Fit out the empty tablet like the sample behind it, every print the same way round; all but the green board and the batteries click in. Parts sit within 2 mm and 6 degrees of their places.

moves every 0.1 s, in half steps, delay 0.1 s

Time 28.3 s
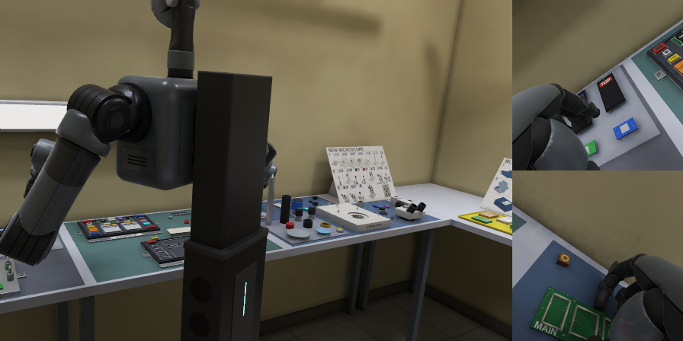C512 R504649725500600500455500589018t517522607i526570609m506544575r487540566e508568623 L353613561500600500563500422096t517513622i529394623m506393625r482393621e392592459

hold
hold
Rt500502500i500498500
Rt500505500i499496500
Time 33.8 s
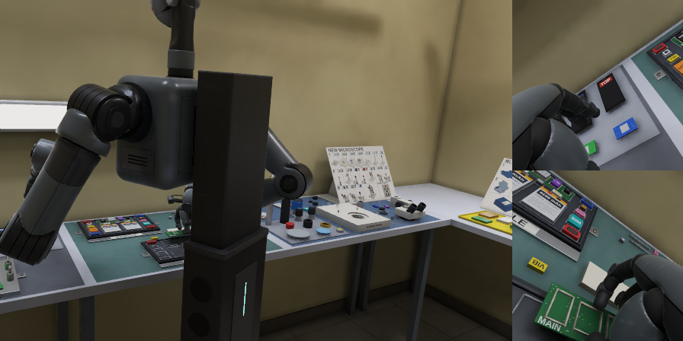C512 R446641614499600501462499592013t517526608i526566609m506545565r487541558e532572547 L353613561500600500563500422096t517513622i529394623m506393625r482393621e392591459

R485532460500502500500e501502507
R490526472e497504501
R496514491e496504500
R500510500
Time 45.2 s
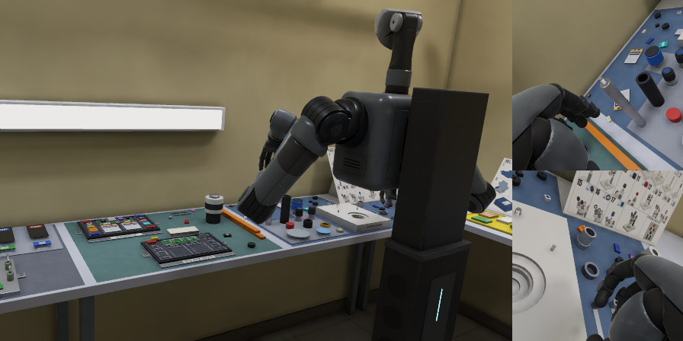C512 R648626697500600500508500600016t517523608i526569609m506544575r487540567e684584590 L523586633500600500520500402096t517513622i529394623m506393625r482393621e507588537

B514499498
B527499498
R498504508 B538499501
B548500504
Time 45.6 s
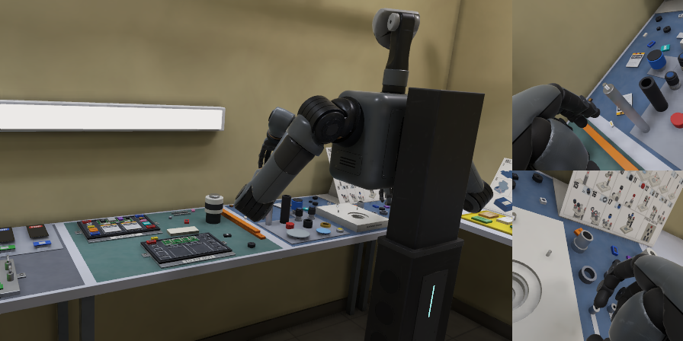C512 R646625702500600501509499600016t517523608i526569609m506544575r487540567e679584598 L521585639499600501519501402096t517513622i529394623m506393625r482393621e501588547

B556500505
B561500504
B564500503
B565500503
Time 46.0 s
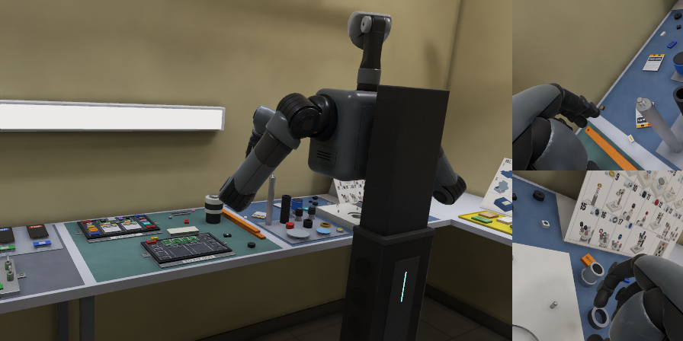C512 R632626723500600500509500600016t517523608i526569609m506544575r487540567e665584620 L506586661500600500519500402096t517513622i529394623m506393625r482393621e487588569

B563500503
B559500502
B552501502
B543501502
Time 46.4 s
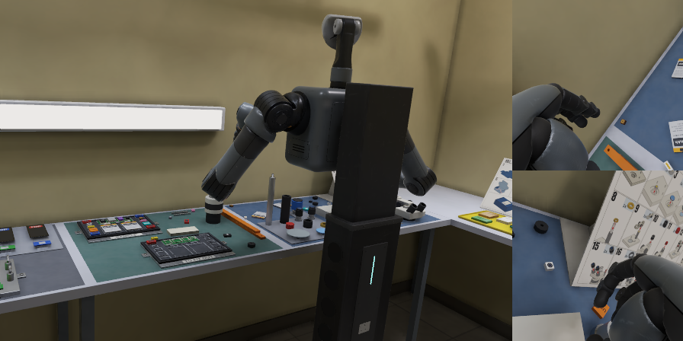C512 R617626746500600500509500600016t517523608i526569609m506544575r487540567e651584641 L492586684500600500519500402096t517513622i529394623m506393625r482393621e473588590

B532501502
B521501500
B510501500
hold
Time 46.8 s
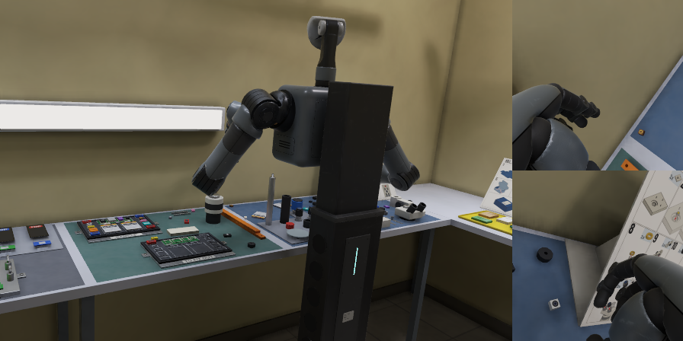C512 R609626757500600500509500600016t517523608i526569609m506544575r487540567e645584650 L484586694500600500520500402096t517513622i529394623m506393625r482393621e468588598

hold
hold
hold
hold
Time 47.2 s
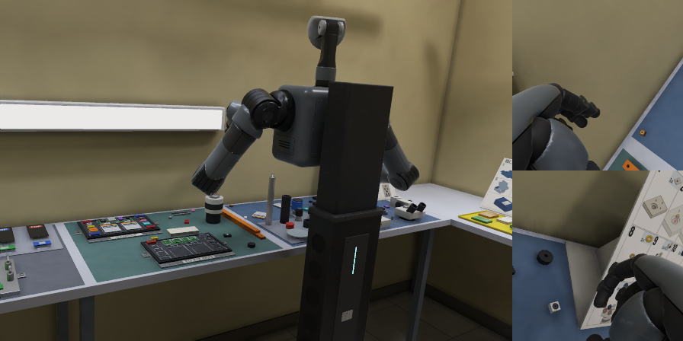C512 R610626757500600500509500600016t517523608i526569609m506544575r487540567e645584650 L485586693500600500520500402096t517513622i529394623m506393625r482393621e468588598

hold
hold
B500500500
Lm500505500r500501500
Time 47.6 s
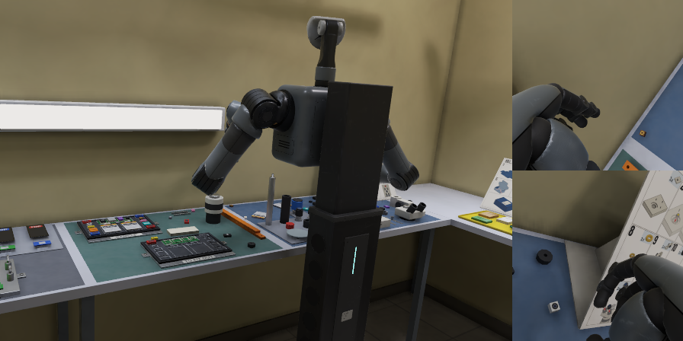C512 R610626757500600500509500600016t517523608i526569609m506544575r487540567e645584650 L485586694500600500519500402096t517513622i529394623m506393625r482393621e468588598

Lm500529496r502518501
Lm500553478r504548490
Li500501500m500551461r505561462
Lm500530458r503544451
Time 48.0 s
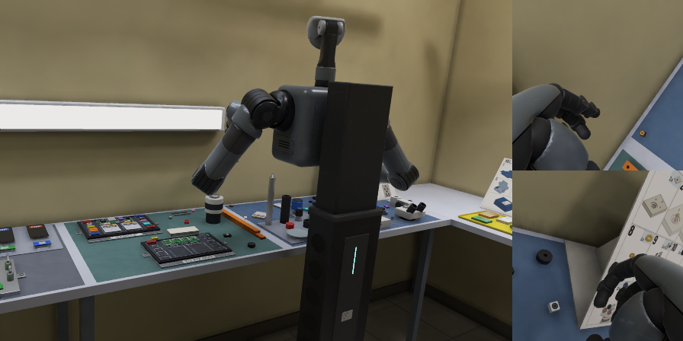C512 R610626757500600500509500600016t517523608i526569609m506544575r487540567e645584650 L485586694500600500519500402080t517513622i529394624m506438611r485431616e468588598

Lm500510473r501517463
hold
Lr500501494
L498502499t500498501i499506502r500499495
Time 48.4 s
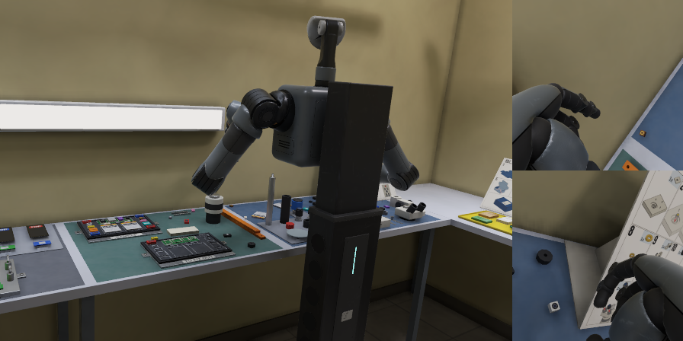C512 R610626757500600500509500600016t517523608i526569609m506544575r487540567e645584650 L485586694500600500519500402071t517513622i529395624m506456576r487461571e468588598

L487514491500498500500t500493502i499513502
L470528479t500489502i499515499
L452544467501496498500t500490501i499511496
L439558458499494497500t500489498i500509490
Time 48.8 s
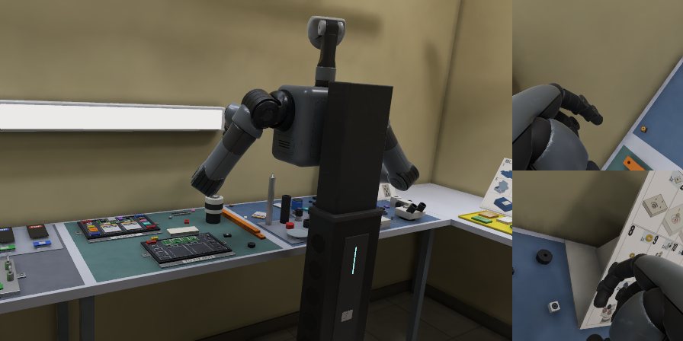C512 R610626757500600500509500600016t517523608i526569609m506544575r487540567e645584650 L480590691500600500521500402054t517504624i527411624m506456575r487460567e468589590

L432562452499494497500t500490493i499511486
L432560450499496497500t500489487i499511489
L433558451500496500500t500489486i500503494
L433558451500496500500t500491490i500502498
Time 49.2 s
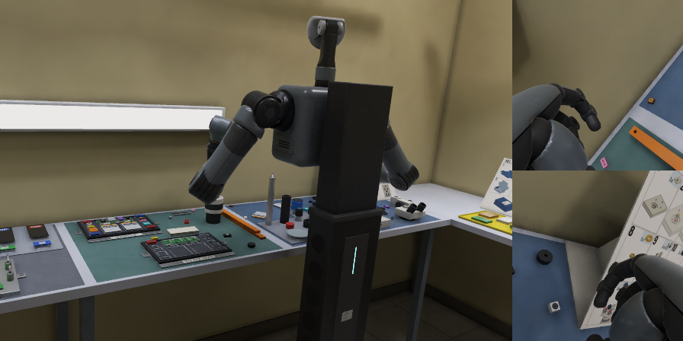C512 R610626757500600500509500600016t517523608i526569609m506544575r487540567e645584650 L466603680502600500524499403032t517489614i527424610m506456575r487460567e469589572

L431562454500494500500t500499500i500502499m500500499
L434566458499492502500t500501499i500502500
L437572464501488503500t500498499
L444578470501488503500t500494497i500502499m500500499r500500499
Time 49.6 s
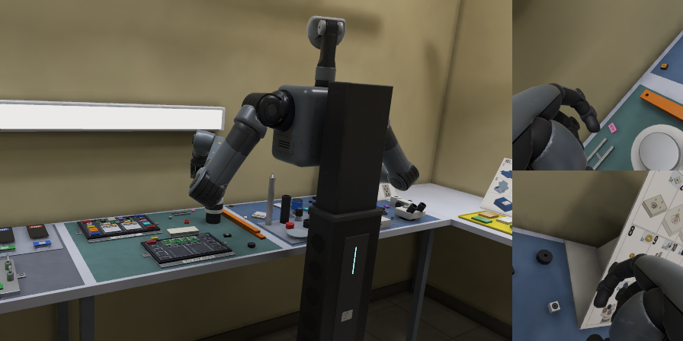C512 R610626757500600500509500600016t517523608i526569609m506544575r487540567e645584650 L452617671502600500529499404027t517485609i526426609m506456575r487460567e472587560

L452578475501488503500t500498499i500501500m500500501r500499500
L462572477499490502500t500499500i500500501m500500501r500500501
L473556483499494502500i500499501r500500501
L482540486
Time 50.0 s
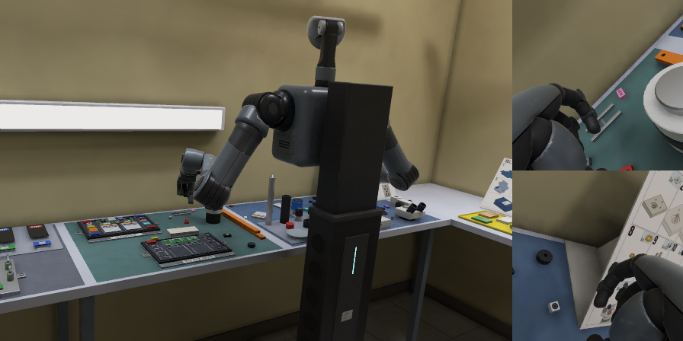C512 R610626757500600500509500600016t517523608i526569609m506544575r487540567e645584650 L442633665501600499537499407023t517481608i526426609m506456575r487460567e476588557

L492522494
hold
L500500500
hold
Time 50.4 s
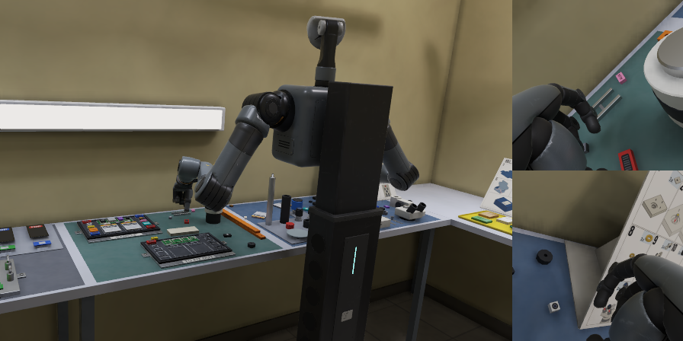C512 R610626757500600500509500600016t517523608i526569609m506544575r487540567e645584650 L440637664500600500537500407023t517481608i526426609m506456575r487460567e476588556

L501504498
L505534498500502500500
L512566499500504500500
L509562500502504501500
L504538502
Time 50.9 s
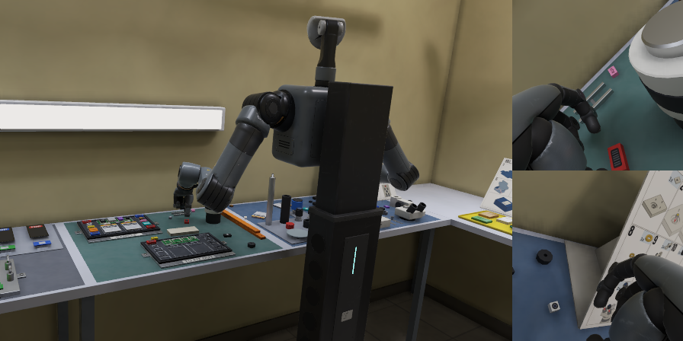C512 R610626757500600500509500600016t517523608i526569609m506544575r487540567e645584650 L442646664500600500535500406023t517481608i526426609m506456575r487460567e478589557

L502522501
L500514500
L498512499
L500508500
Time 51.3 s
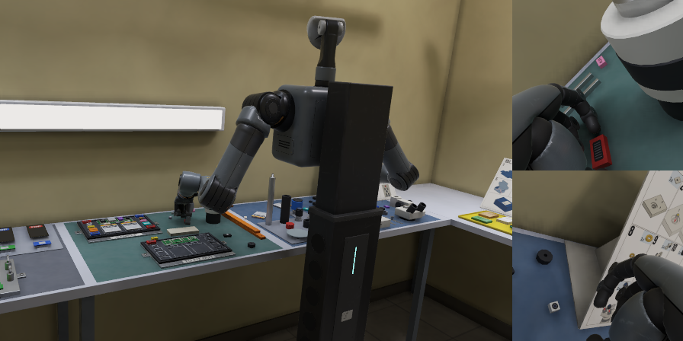C512 R610626757500600500509500600016t517523608i526569609m506544575r487540567e645584650 L442651664500600500535500406023t517481608i526426609m506456575r487460567e479590558

hold
L500506500
Lt500501500
hold
L501504498
L501500498498500499500i500499501
L501494498
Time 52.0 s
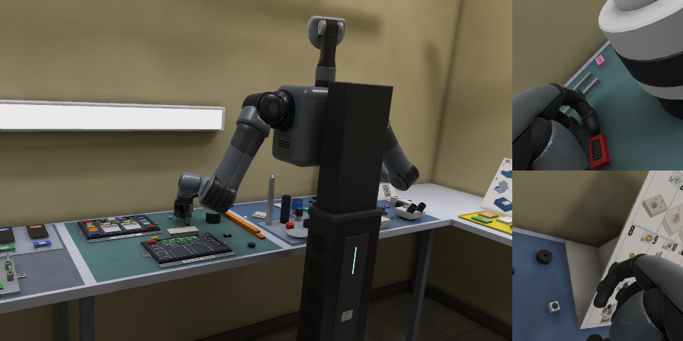C512 R610626757500600500509500600016t517523608i526569609m506544575r487540567e645584650 L442651664500600500535500406024t517482607i526426609m506456575r487460567e479590558

L500494500
L500496500
hold
Lt500495500i499505499
hold
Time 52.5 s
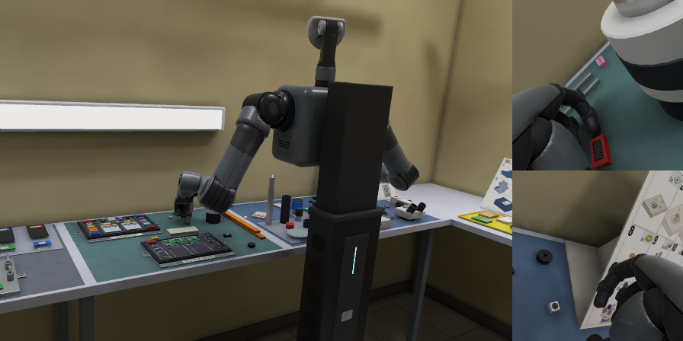C512 R610626757500600500509500600016t517523608i526569609m506544575r487540567e645584650 L442650664500600500535500406024t517482608i526426609m506456575r487460567e479590558

Li499505500
Lt500498500i499505500
Li500505500
Lt500498500i500505500
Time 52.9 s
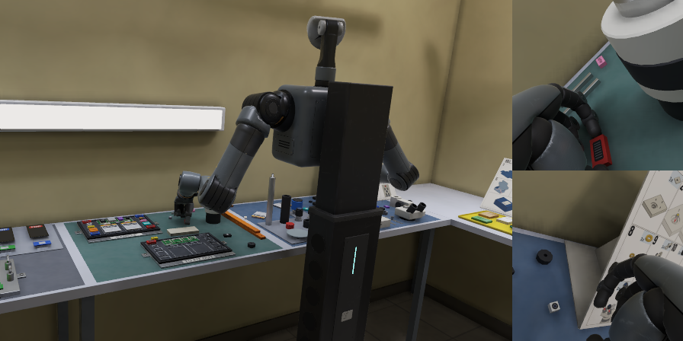C512 R610626757500600500509500600016t517523608i526569609m506544575r487540567e645584650 L442650664500600500535500406016t517477608i526433609m506456575r487460567e479590558

Lt500501500i500501500
Lt501498499i500502498m500500498r500500498
Lt501495498i500505497m500500497r500500497
Lt501494498m500500497r500500497
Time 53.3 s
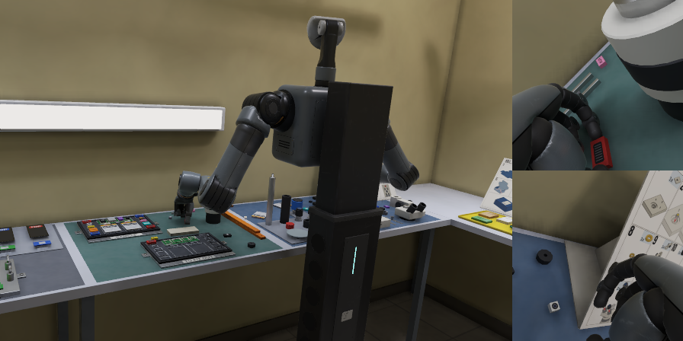C512 R610626757500600500509500600016t517523608i526569609m506544575r487540567e645584650 L442650664500600500535500406014t517476607i526435608m506456574r487460566e479590558

L500496500t500493498i499507498m500500497r500500497
L500490500m500500497r500500497
L498482499m500500497r500500497
L498476499m500500497r500500497
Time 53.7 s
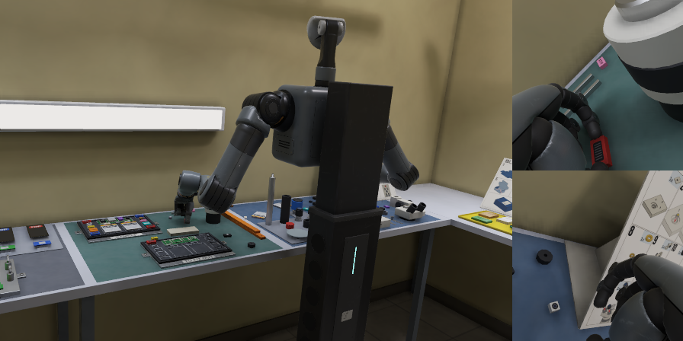C512 R610626757500600500509500600016t517523608i526569609m506544575r487540567e645584650 L442649664500600500535500406013t517475608i526434609m506456570r487460562e478589557

L498472499
L498470499i499508496m500500497r500499497
L498476499
L498488499m500500497r500499498
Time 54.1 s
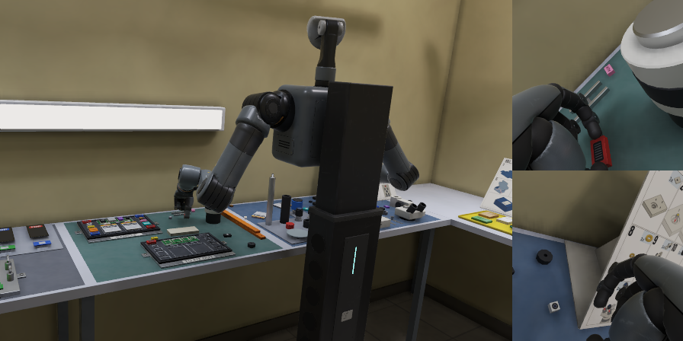C512 R610626757500600500509500600016t517523608i526569609m506544575r487540567e645584650 L441643664500600500535500406013t517475608i526434609m506456566r487459558e477588556

hold
hold
L508482484500510500500m500499499r500499499
L518464467500518500500
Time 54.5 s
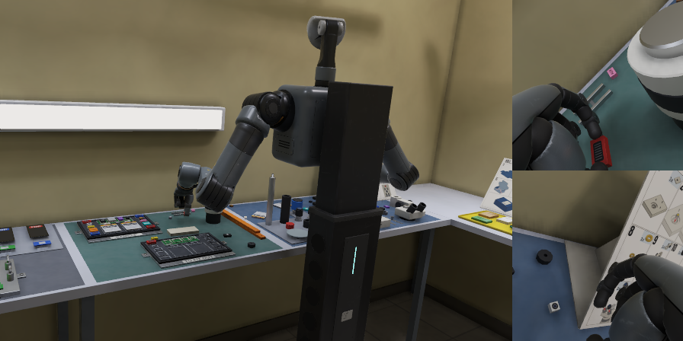C512 R610626757500600500509500600016t517523608i526569609m506544575r487540567e645584650 L442642663500600500534500406013t517475608i526434609m506456564r487458557e476587554

L528460444500528500500
L535466430501536498500
L539474423499538497500
L539484419498538499500
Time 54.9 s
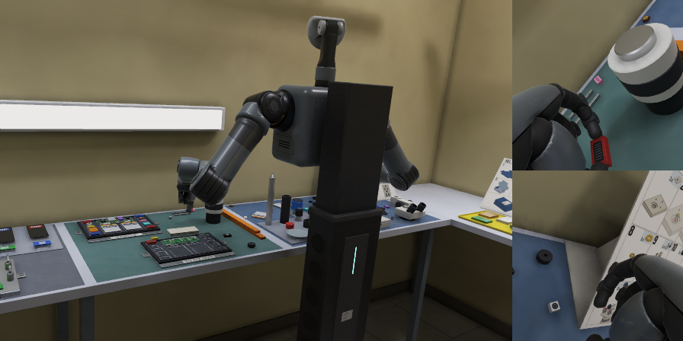C512 R610626757500600500509500600016t517523608i526569609m506544575r487540567e645584650 L448634651500600500512500401013t517475608i526434609m506455564r486457556e472574539

L538492416498540499500
L537498413499540497500
L537502413499538497500
L538506416498538499500
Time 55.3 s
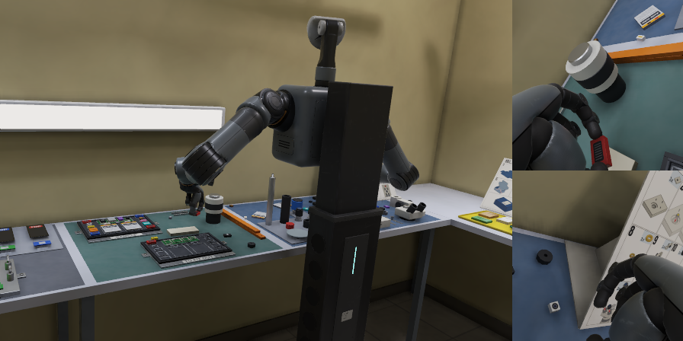C512 R610626757500600500509500600016t517523608i526569609m506544575r487540567e645584650 L456632632500600500483500401013t517475608i526434609m506455564r486457556e470554526

L543510419498540499500e495420470
L546512423500540500500e498428478
L549518426500538500500e498442487
L551522430498538499500
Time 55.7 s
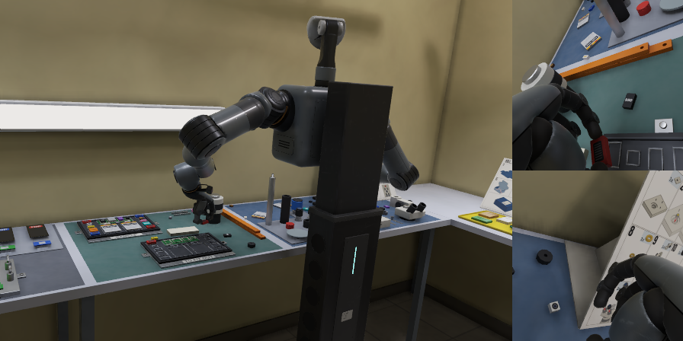C512 R610626757500600500509500600016t517523608i526569609m506544575r487540567e645584650 L466634615500600500456500410013t517475608i526434609m506455564r486457556e469538521

L548524435498536499500
L544526444500532500500
L534524457500524500500
L522520471498516499500
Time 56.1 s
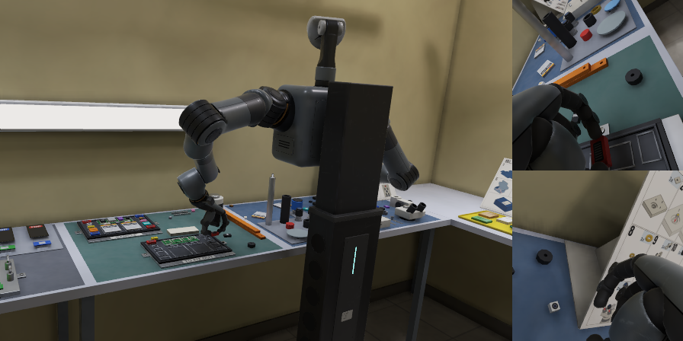C512 R610626757500600500509500600016t517523608i526569609m506544575r487540567e645584650 L477640602500600500435500424013t517475608i526434609m506455564r486457556e469533520

L511512483498508499500
hold
hold
hold
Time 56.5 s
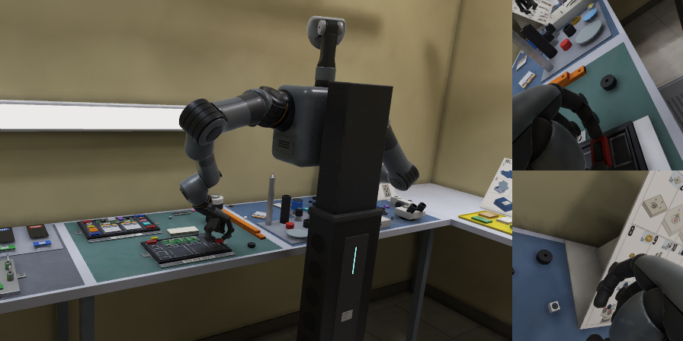C512 R610626757500600500509500600016t517523608i526569609m506544575r487540567e645584650 L479642599500600499431499428013t517475608i526434609m506455564r486457556e469533520

L513518493500502500500
L524532490
L517526493
L505514498
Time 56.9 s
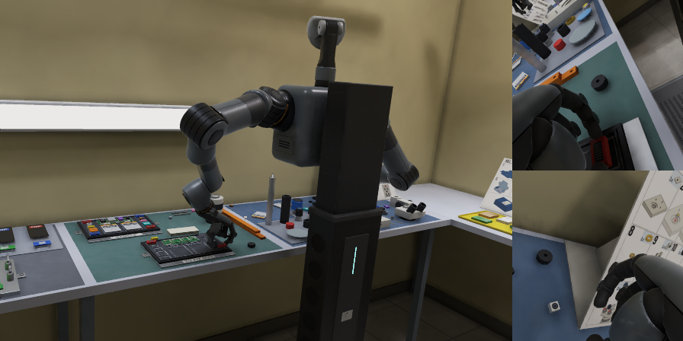C512 R610626757500600500509500600016t517523608i526569609m506544575r487540567e645584650 L482646598500600499430499428013t517475608i526434609m506455564r486457556e470537520

L500508500
L499506502
hold
L500502500
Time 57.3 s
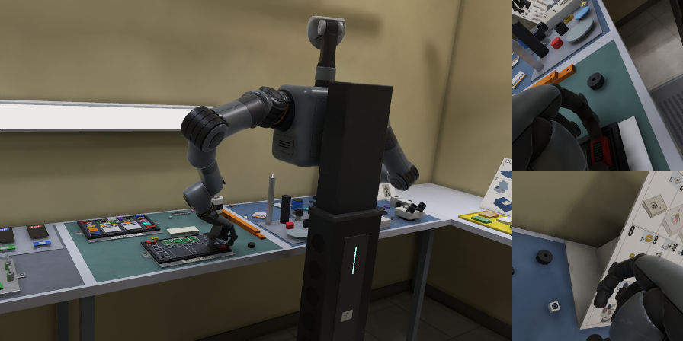C512 R610626757500600500509500600016t517523608i526569609m506544575r487540567e645584650 L482647598500600499430499429013t517475608i526434609m506455564r486457556e470538520

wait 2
Lt501497499i500504498
Lt499500500i500501500
Lt500501500i500499500
Lt500502500i500498500
Lt500503500i500497500
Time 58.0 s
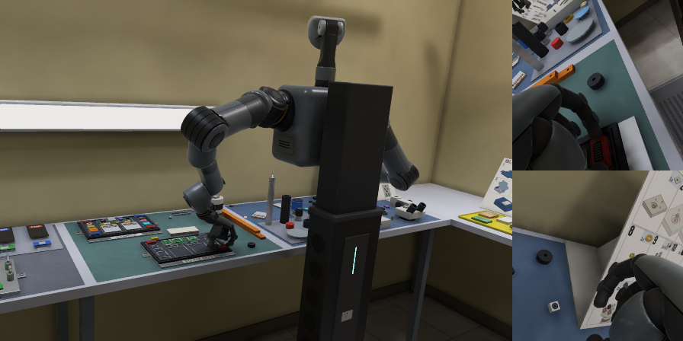C512 R610626757500600500509500600016t517523608i526569609m506544575r487540567e645584650 L482647598500600499430499429015t517475608i526434609m506455564r486457556e470538520

Lt500503500i500497500
Lt500504500i500496501
Lt500501500i500496501
L499494502500498500500i500496501
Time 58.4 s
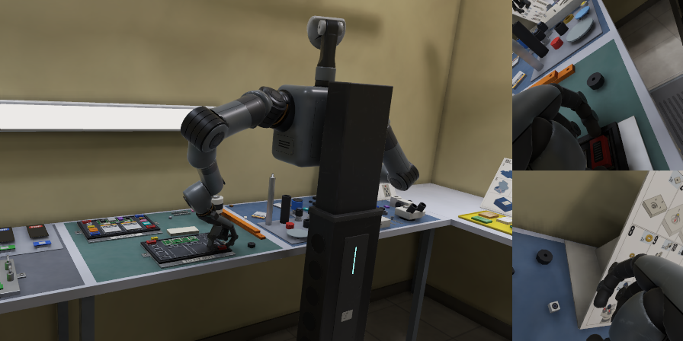C512 R610626757500600500509500600016t517523608i526569609m506544575r487540567e645584650 L482648598500600499430499428020t516480608i526431608m506455564r486457556e470538520

L496480507500496500500i500496501
L487470520500490500500i500498500m500501503r500501502
L473470538500482500500t501500500i500501500m500501507r500501505
L461474556502474501500t501495500i500505500m500501511r500502510
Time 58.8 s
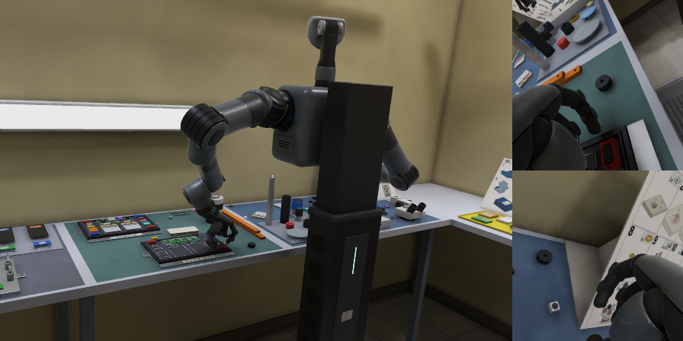C512 R610626757500600500509500600016t517523608i526569609m506544575r487540567e645584650 L480643601500600499434499425021t517479608i526427609m506456565r487458558e470536520

L451476571501468503500
L445480577501466503500i499505500m500500504
L442484578502464501500
L441484577502464501500
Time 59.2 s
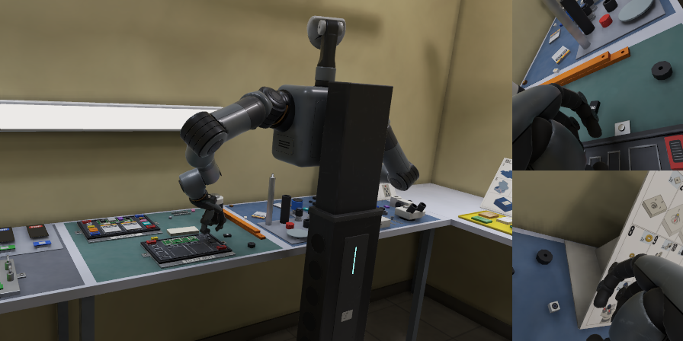C512 R610626757500600500509500600016t517523608i526569609m506544575r487540567e645584650 L469638616499600500454499411013t518474608i526433609m506456575r487460567e470546522

L439482576501464503500t500503500
L436482577500464500500t500501499i500503498m500500499r500500499e503572533
L434482576500464500500t500501500i500501500m500500501r500500501
L434486576502464501500i500501500m500500501r500500501
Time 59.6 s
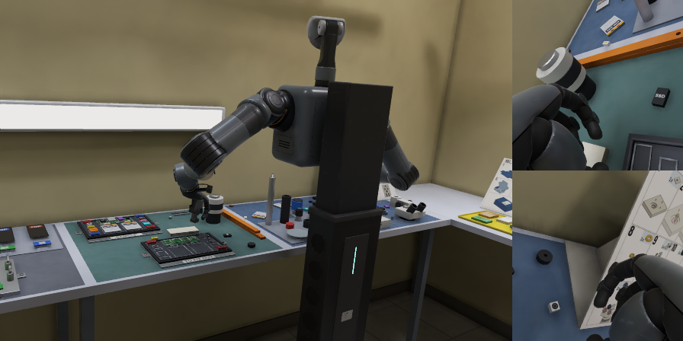C512 R610626757500600500509500600016t517523608i526569609m506544575r487540567e645584650 L455635633499600499479499402013t518475607i526436608m506456574r487460566e470561530

L435490574502464501500t500497499i500502499m500500499r500500499
L437496575500464500500t500499500i500499500m500500499r500500499
L442504575500466500500t500498500
L446514575502466501500m500500501r500500501
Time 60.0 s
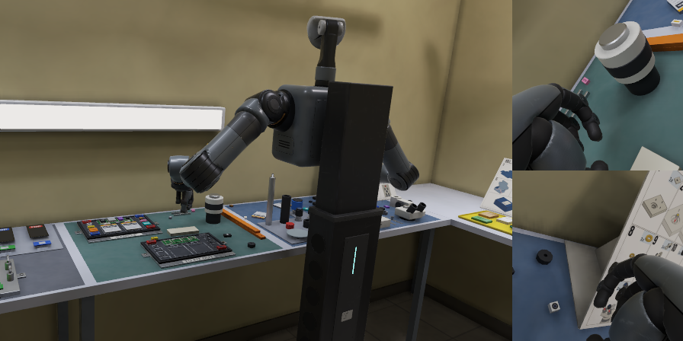C512 R610626757500600500509500600016t517523608i526569609m506544575r487540567e645584650 L441633649500600499506499400011t518474607i526436608m506456574r487460566e467574544

L449522575502464501500
L452528572502466501500
L456532565502468501500
L465532552502474501500
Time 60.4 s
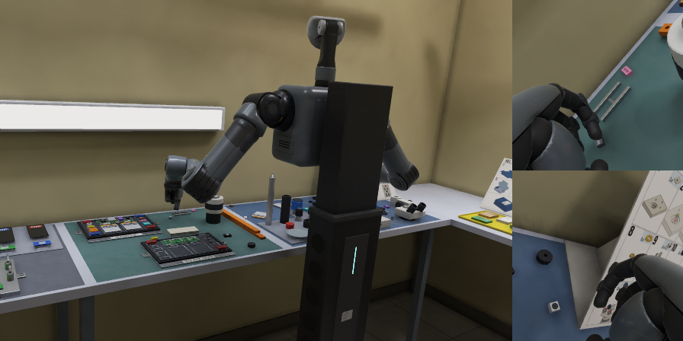C512 R610626757500600500509500600016t517523608i526569609m506544575r487540567e645584650 L430638665500600500531500405010t518473607i526435609m506456575r487460567e468585561

L474526536502482501500
L484518521500490500500
L494508508499496502500
hold
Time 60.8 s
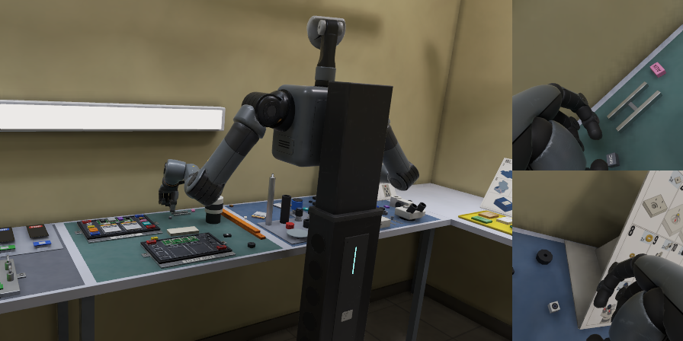C512 R610626757500600500509500600016t517523608i526569609m506544575r487540567e645584650 L425643673501600500542499409010t518473607i526435609m506456575r487460567e469588568

hold
hold
L496516498
L495530497
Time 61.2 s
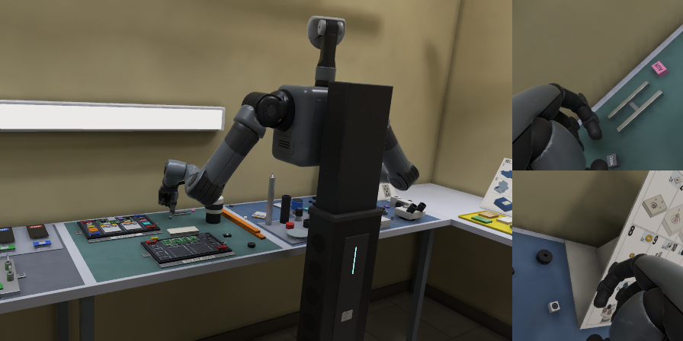C512 R610626757500600500509500600016t517523608i526569609m506544575r487540567e645584650 L425643672500600500542500409010t518473607i526435609m506456575r487460567e469588568

L496532498
L500524500
L500518500
L500512500502500501500
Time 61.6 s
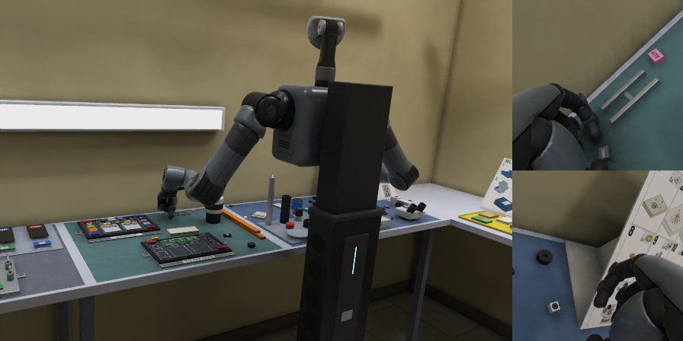C512 R610626757500600500509500600016t517523608i526569609m506544575r487540567e645584650 L424649672500600500542500409010t518473607i526435609m506456575r487460567e470589570

L500506500
hold
hold
Lt500495500i500505500
hold
